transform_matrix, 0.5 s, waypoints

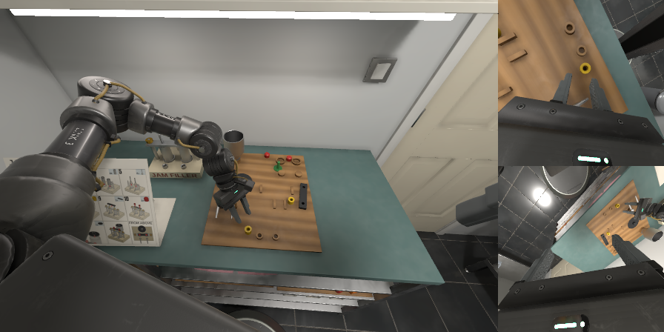R 266 -183 488, 11 16 -98, 20 96 18, 110. L 418 165 70, -19 -42 -89, -92 40 1, 34. Base. Head 21 46. Camera 125 29 648, 64 25 -72, 36 -93 0
right matrix: -0.974 0.199 0.112 0.266 0.215 0.964 0.156 -0.183 -0.077 0.176 -0.981 0.488; gripper: 0.110
left matrix: -0.351 -0.918 -0.187 0.418 -0.817 0.397 -0.417 0.165 0.457 0.006 -0.889 0.070; gripper: 0.034
base: 0.000 0.000 0.000
head: 0.371 0.808

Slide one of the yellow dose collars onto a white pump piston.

right matrix: -0.973 0.199 0.112 0.266 0.215 0.964 0.157 -0.183 -0.077 0.177 -0.981 0.488
left matrix: -0.392 -0.891 -0.229 0.399 -0.774 0.454 -0.442 0.139 0.497 0.004 -0.868 0.056
head: 0.369 0.807
